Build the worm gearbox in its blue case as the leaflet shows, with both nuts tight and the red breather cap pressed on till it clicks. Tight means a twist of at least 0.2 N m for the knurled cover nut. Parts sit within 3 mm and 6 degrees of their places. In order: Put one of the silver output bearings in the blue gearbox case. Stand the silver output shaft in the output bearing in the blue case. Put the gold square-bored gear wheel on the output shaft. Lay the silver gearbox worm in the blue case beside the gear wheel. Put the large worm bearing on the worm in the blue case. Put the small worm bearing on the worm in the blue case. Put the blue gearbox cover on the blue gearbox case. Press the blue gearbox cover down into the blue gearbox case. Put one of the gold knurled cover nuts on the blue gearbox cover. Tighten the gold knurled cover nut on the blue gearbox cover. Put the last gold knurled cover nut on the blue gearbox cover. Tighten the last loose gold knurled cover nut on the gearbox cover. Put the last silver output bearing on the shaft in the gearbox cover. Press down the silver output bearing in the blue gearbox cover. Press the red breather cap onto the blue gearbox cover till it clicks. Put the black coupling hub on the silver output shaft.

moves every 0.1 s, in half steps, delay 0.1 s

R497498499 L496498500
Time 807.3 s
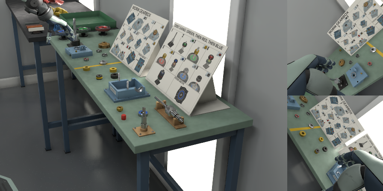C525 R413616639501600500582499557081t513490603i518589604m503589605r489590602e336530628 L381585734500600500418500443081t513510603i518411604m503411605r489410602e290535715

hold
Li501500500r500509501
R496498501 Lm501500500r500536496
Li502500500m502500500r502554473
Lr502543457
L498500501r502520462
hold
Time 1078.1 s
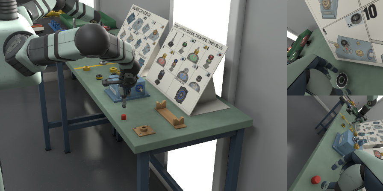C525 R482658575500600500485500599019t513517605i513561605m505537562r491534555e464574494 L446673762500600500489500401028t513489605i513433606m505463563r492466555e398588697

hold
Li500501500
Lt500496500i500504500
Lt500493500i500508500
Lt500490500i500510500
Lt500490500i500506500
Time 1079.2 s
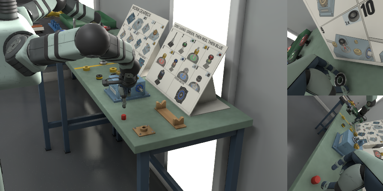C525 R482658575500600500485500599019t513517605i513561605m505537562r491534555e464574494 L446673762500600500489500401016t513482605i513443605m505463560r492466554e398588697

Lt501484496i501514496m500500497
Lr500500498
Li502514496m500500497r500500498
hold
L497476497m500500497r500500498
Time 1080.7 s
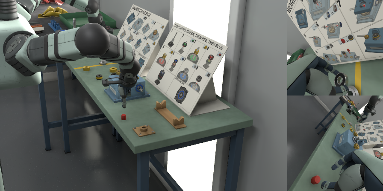C525 R482658575500600500485500599019t513517605i513561605m505537562r491534555e464574494 L456653723501600500458500409017t513482604i513443605m505462553r492465548e389566694

L524478396500524500500
L526480395498524501500
L526480395498524501500
L523480394500524500500
L523478394500524500500t503485496
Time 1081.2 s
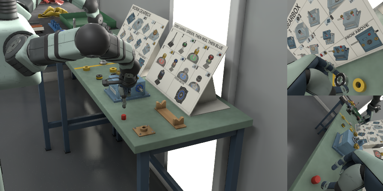C525 R482658575500600500485500599019t513517605i513561605m505537562r491534555e464574494 L463648694501600500439500421017t513482604i513443605m505462553r492464547e395558686

L524478396500524500500e533482463
L524480396500524500500e533486463
L524482396498524501500
L524482396498524501500t500485497
L524484396500524500500
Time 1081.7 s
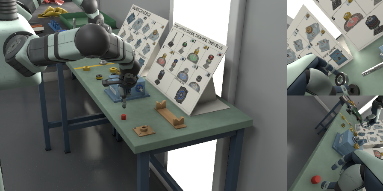C525 R482658574500600500485500599019t513517605i513561605m505537562r491534555e464574494 L470643666500600500423500437016t514482604i513443605m505462553r492464547e404553675

L524488396500526500500
L524492396500524500500
L522496397500524500500
L520496408498522501500e535504456
L518496424498518501500e527506466
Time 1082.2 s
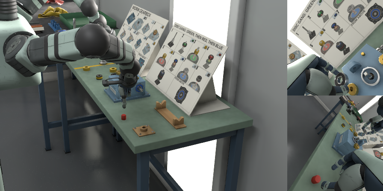C525 R482658574500600500485500599019t513517605i513561605m505537562r491534555e464574494 L477641638500600500410500455017t513482604i513443605m505462553r492464547e413551660

L510496453499512498500e518506476
L501498480
hold
hold
hold
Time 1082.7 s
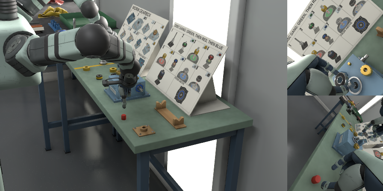C525 R482658574500600500485500599019t513517605i513561605m505537562r491534555e464574494 L479641632500600500408500460017t513482604i513443605m505462553r492464547e416551657

hold
hold
L497500503
hold
L495498504
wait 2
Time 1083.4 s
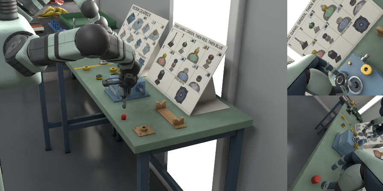C525 R482658574500600500485500599019t513517605i513561605m505537562r491534555e464574494 L479641633500600500408500460017t513482604i513443605m505462553r492464547e415551658

L497518499
L497534499
L497530499
L496518501
L496512501
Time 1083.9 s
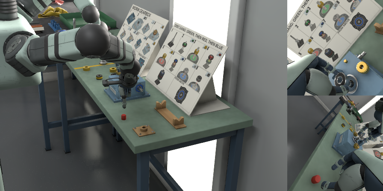C525 R482658574500600500485500599019t513517605i513561605m505537562r491534555e464574494 L479647632500600500408500460017t513482604i513443605m505462553r492464547e418554657

L496508501
L496508501
L498508501
hold
hold
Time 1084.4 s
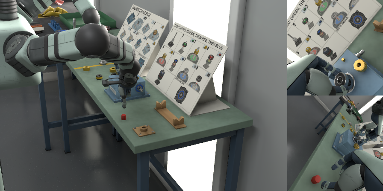C525 R482658574500600500485500599019t513517605i513561605m505537562r491534555e464574494 L479649632500600500408500460017t513482604i513443605m505462553r492464547e420556657

hold
L496506501
L496514501t502484496
L496514500
L497510499
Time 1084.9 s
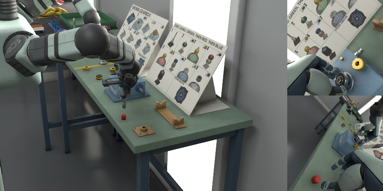C525 R482658574500600500485500599019t513517605i513561605m505537562r491534555e464574494 L479651632500600500408500460016t513482604i513443605m505462553r492464547e421557657

L498508501
L496506501t502489498i501511498
Lt500496499i500504499
L496502501t500501500i500499500
hold
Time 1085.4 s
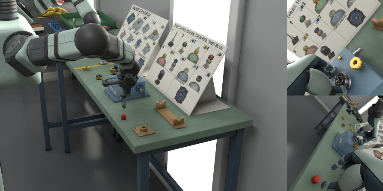C525 R482658574500600500485500599019t513517605i513561605m505537562r491534555e464574494 L479653632500600500408500460018t513483604i513442605m505462553r492464547e421558656

Lt500501500
Li500499500
Lt500502500i500497500
hold
L498498501t500502500i500497500
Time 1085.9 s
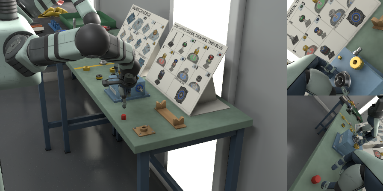C525 R482658574500600500485500599019t513517605i513561605m505537562r491534555e464574494 L479653632500600500408500460021t513485604i513440605m505462553r492464547e421558656

L496488500t500501500
L495478498t500499500i500497500
L495482498m500501502r500501502
Lm500501506r500501504
Lm500502506r500502505
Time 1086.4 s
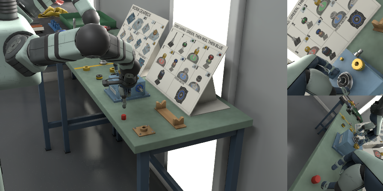C525 R482658574500600500485500599019t513517605i513561605m505537562r491534555e464574494 L478650632500600500408500460022t513485604i513437605m505463555r492465549e420556656

Lt500498500i500501500m500500507r500501507
Lt500495500i500504500
L498498501
Lt499496500i500504500
Lt499496500i500504500
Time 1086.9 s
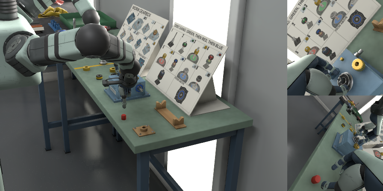C525 R482658574500600500485500599019t513517605i513561605m505537562r491534555e464574494 L478650632500600500408500460015t513480604i513441605m505463562r492466556e420556656

Lt500496500i500504500
Lt500498500i500502500
Lt501493498i501507498m500500499r500500498
Lt500501500i499500500m500500501r499500500
Lt500496499i500504499m499500500r500500499
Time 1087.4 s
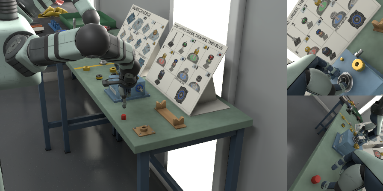C525 R482658574500600500485500599019t513517605i513561605m505537562r491534555e464574494 L478650632500600500408500460006t513474604i513447604m505463562r492466555e420556656

Lt500493498i501507498m500500498r500500498
Lt500501500i500499500m500500501r500500501
Lt500498500i500501500m501500500r500500501
Lt499505502i499495502m500500501
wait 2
L496500501
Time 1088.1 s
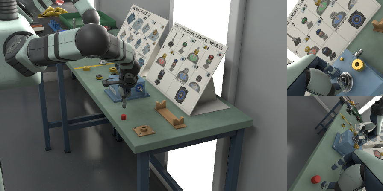C525 R482658574500600500485500599019t513517605i513561605m505537562r491534555e464574494 L478650632500600500408500460008t512475605i513446605m505463562r492466555e420556656

L496504501t500501500
L496506501
L498508501
L498508501
L496506501
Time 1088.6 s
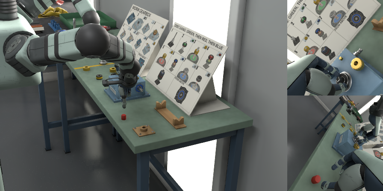C525 R482658574500600500485500599019t513517605i513561605m505537562r491534555e464574494 L478652632500600500408500460009t512476605i513445605m505463562r492466555e421557656

L496504501
hold
L496502500
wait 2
L498468501
L495440504501502502500t501501500i500499500
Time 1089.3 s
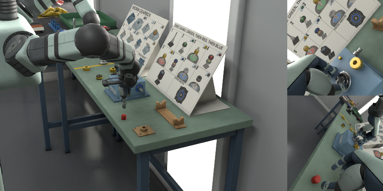C525 R482658574500600500485500599019t513517605i513561605m505537562r491534555e464574494 L478652632500600500408500460009t512476605i513445606m505463562r492466555e420555656

L485446517500514500500t500505500i500495500
L474472534500528500500t500508500i500492500
L470490544500534500500t500510500i500490500e451506584
L470498548500536500500t500508500
L469500547498536501500i500496500
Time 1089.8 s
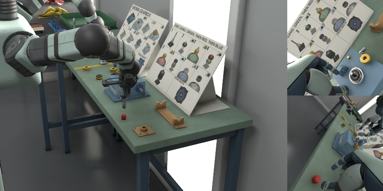C525 R482658574500600500485500599019t513517605i513561605m505537562r491534555e464574494 L473642639500600500402500480022t513485605i513436606m505463562r492466555e407553672

L468498545500536500500
L467496543500538500500
L469498542500538500500
L470502544500536500500
L470508544500536500500
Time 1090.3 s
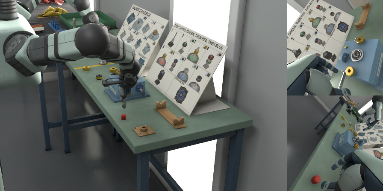C525 R482658574500600500485500599019t513517605i513561605m505537562r491534555e464574494 L466643651500600500401500514027t512488605i513434606m505463562r492466555e389559690

L470514544500536500500
L468518545499536498500
L468524545499538498500
L468530545502538499500
L468532545502536499500
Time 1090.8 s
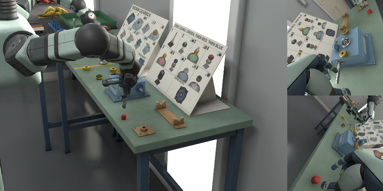C525 R482658575500600500485500599019t513517605i513561605m505537562r491534555e464574494 L458648663500600500412500547027t512488605i513434606m505463562r492466555e377568698

L470532544500536500500e484530515
L470532544500536500500e492528512
L471532541503536501500
L475524535502530499500
L480518525500522500500
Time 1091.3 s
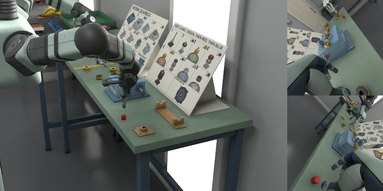C525 R482658575500600500485500599019t513517605i513561605m505537562r491534555e464574494 L450657675500600500432500573027t512488605i513434606m505463562r492466555e374574701

L488510513500512500500
hold
hold
hold
hold
hold
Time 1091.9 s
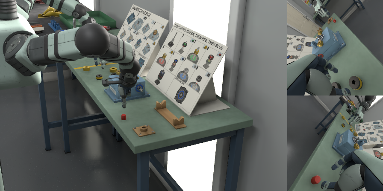C525 R482658575500600500485500599019t513517605i513561605m505537562r491534555e464574494 L448659677500600500438500578027t512488605i513434606m505463562r492466555e374574701

L499498496
hold
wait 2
R499522496
R499544496
R499546496
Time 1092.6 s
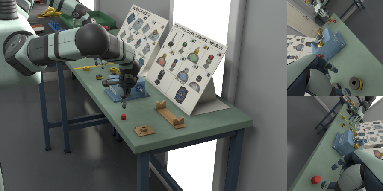C525 R481661574500600500485500599019t513517605i513561605m505537562r491534555e466576495 L448659677500600500438500578027t512488605i513434606m505463562r492466555e374574701

R499536496
R499530498
R497526499
R497516499
hold
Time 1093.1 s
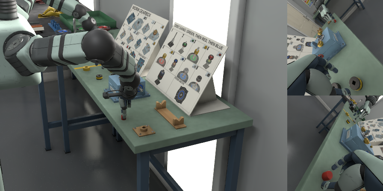C525 R482671574500600500485500599019t513517605i513561605m505537562r491534555e468580497 L448659677500600500438500578027t512488605i513434606m505463562r492466555e374574701

hold
Rt500502500i500499500
Rt500505500i500495500
Rt500509500i500492500
Rt500511500i500490500
Rt500502499i500498499
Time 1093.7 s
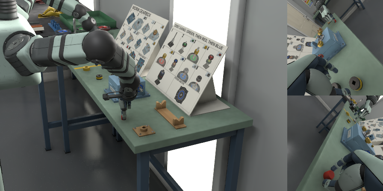C525 R482671574500600500485500599008t513525605i513554606m505537562r491534555e468580497 L448659677500600500438500578027t512488605i513434606m505463562r492466555e374574701

Rt501507498i501493498m500500499r500500499
Rt501513495i502487495m500500497r500500497
Rt501517495i502484495
Rm500500497
Rt502515495m500500497r500500498
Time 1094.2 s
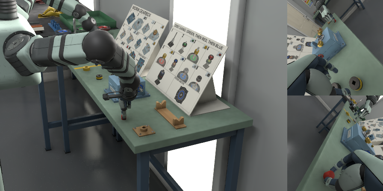C525 R482671574500600500485500599005t512527604i513553605m506537559r491534552e468580497 L448659677500600500438500578027t512488605i513434606m505463562r492466555e374574701

Rr500500498
Rm500500497r500500498
hold
R497494499m500500498r500501498
R498464501m500500498e490490491
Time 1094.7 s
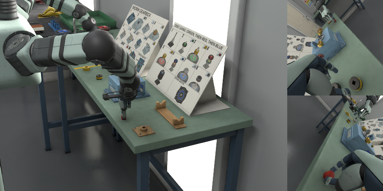C525 R482671574500600500485500599005t513527604i513553605m506537555r491534550e468579497 L448659677500600500438500578027t512488605i513434606m505463562r492466555e374574701

R500434504500502500500e482474488
R503428525500512500500m500501498r500501498e490470502
R510438548500526500500
R514448563498534501500
R514454570500538500500
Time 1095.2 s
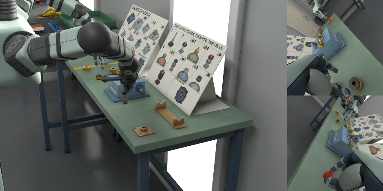C525 R484654583500600500502500600006t513527604i513553605m506538553r491536547e467572500 L448659677500600500438500578027t512488605i513434606m505463562r492466555e374574701

R515456571500538500500
R514456570500538500500
R515458571500540500500
R515462571499540498500
R515472571501538497500
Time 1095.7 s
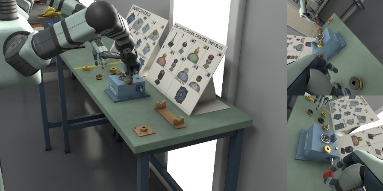C525 R489643603500600499538501593006t513527604i513553605m506538553r491536547e469561519 L448659677500600500438500578027t512488605i513434606m505463562r492466555e374574701

R515484571502538499500
R514494570500538500500e504494593
R516498569500538500500
R516500569500540500500
R513502566500538500500
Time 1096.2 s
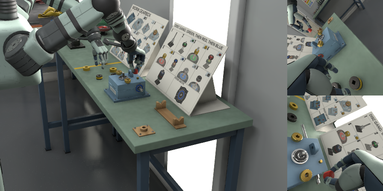C525 R493641623499600500568501573006t513527604i513553605m506538553r491536547e468559544 L448659677500600500438500578027t512488605i513434606m505463562r492466555e374574701

R509514550501528497500
R505524530501518497500
R502518510
R499506498
L499498496
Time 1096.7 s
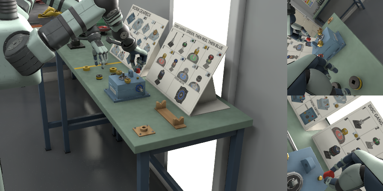C525 R495645631500600500578500562006t513527604i513553605m506538553r491536547e467561556 L448659677500600500438500578027t512488605i513434606m505463562r492466555e374574701

hold
hold
hold
R497516499
R497530499
